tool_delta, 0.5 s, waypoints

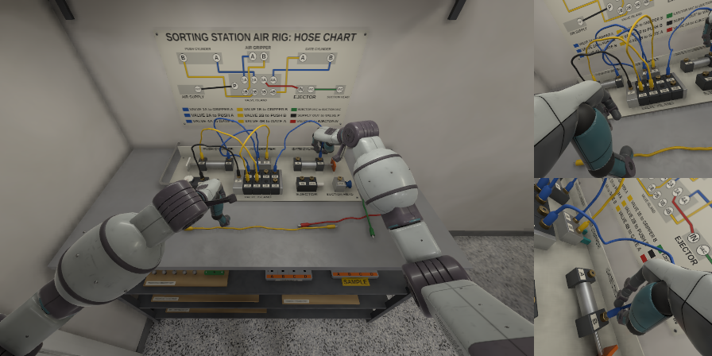R 242 564 738, 16 91 39, -65 -20 73, 0, tips 20 50 151, 35 72 155, 5 57 151. L -133 550 409, 24 96 11, 26 5 -97, 35, tips 23 -20 140, 23 -96 142, 9 -54 93. Base. Head 0 45. Camera 666, 0 71 71, 100 0 0

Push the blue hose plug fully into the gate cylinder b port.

R503494513495505503500t505527488i495480492m502491495 L500500500500500500501t500501500i500500500m500499500 B500500500
